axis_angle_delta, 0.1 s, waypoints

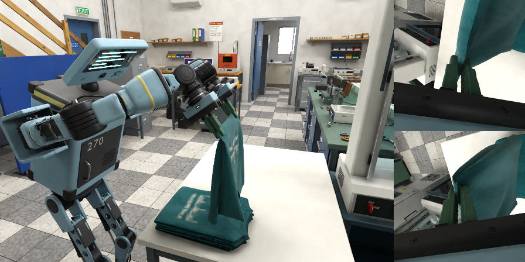R 667 -106 434, 59 0 -81, -81 -1 -59, 7. L 663 108 434, 60 1 -80, -80 -1 -60, 7. Base. Camera 868 -827 696, -34 88 -32, 93 35 -1

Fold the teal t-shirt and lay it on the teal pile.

right position: 3.6 -0.4 0.0; rotation: 0.00 -1.00 0.02 3.6; gripper: 0.0
left position: 3.5 -0.4 0.2; rotation: 0.34 0.86 -0.37 0.4; gripper: 0.0
base: 0.0 0.0 0.0
